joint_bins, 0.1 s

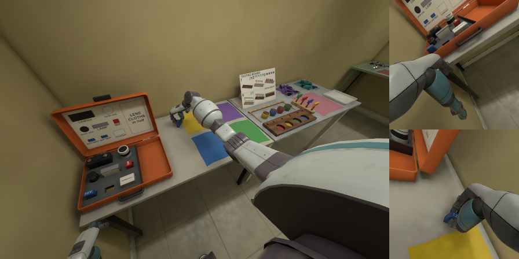R joints 52 26 -15 62 54 -70 -44, 843 -334 850, 1 -1 -100, 74 67 0, 17, tips 21 37 153, 30 74 155, 5 76 154. L joints -17 13 6 136 16 -69 -1, 368 258 803, 0 1 -100, -99 12 0, 119, tips 21 14 152, 30 -130 154, 6 -130 154. Torso joints 543. Base. Head -32 45. Camera 130 -43 1524, 60 -38 -71, -53 -85 0

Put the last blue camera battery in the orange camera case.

129 129 128 131 128 125 130 5 128 128 128 128 128 128 128 128 128 128 128 128 128 128 128 128 255 128 128 128 128 128 128 128 128 128 128 128 128 128 128 128
